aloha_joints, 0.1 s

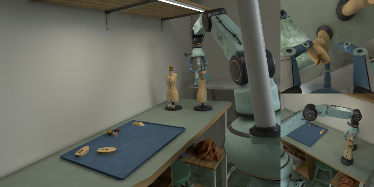R joints 55 45 51 7 80 8, 373 -517 263, 0 1 -100, 45 -89 -1, 78, tips 0 -52 147, 34 20 146, -43 26 147. Torso joints 265. Base. Camera -167 889 419, 58 -79 -19, -81 -58 -9
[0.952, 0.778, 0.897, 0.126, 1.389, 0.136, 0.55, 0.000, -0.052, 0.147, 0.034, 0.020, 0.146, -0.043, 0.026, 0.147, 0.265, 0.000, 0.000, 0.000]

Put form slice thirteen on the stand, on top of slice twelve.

[0.945, 0.792, 0.971, 0.129, 1.300, 0.131, 0.45, 0.000, -0.045, 0.146, 0.034, 0.020, 0.146, -0.036, 0.017, 0.146, 0.265, 0.000, 0.000, 0.000]
